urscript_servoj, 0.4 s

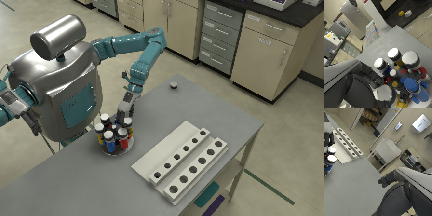R joints 144 77 -59 131 115 -115 60, 299 -314 322, 0 0 -100, 100 -1 0, 96, tips 15 -12 123, 21 106 124, 4 106 125. L joints 120 33 -94 107 113 -54 -13, 456 14 152, 1 0 -100, -10 99 0, 41, tips 15 -19 124, 21 -75 125, 4 -74 125. Torso joints 209. Base. Camera 1035 -568 1016, -40 59 -70, 83 56 1
servoj([2.5063, 1.3488, -1.0244, 2.2947, 2.0145, -2.0122, 1.0553]) # right
rq_move(0) # right
set_thumb([0.015, -0.012, 0.123]) # right
set_index([0.021, 0.106, 0.124]) # right
set_middle([0.004, 0.106, 0.125]) # right
servoj([2.0967, 0.5692, -1.6434, 1.8672, 1.9677, -0.9477, -0.2188]) # left
rq_move(147) # left
set_thumb([0.015, -0.019, 0.124]) # left
set_index([0.021, -0.075, 0.125]) # left
set_middle([0.004, -0.074, 0.125]) # left
set_torso([0.209])
set_base([0.000, 0.000, 0.0000])

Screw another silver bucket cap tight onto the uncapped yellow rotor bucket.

servoj([2.5036, 1.3509, -1.0258, 2.2972, 2.0122, -2.0097, 1.0541]) # right
servoj([2.3622, 0.5152, -1.8647, 2.1097, 1.4658, -0.8958, 0.9643]) # left
set_middle([0.004, -0.075, 0.125]) # left
set_base([0.000, 0.000, -0.0001])
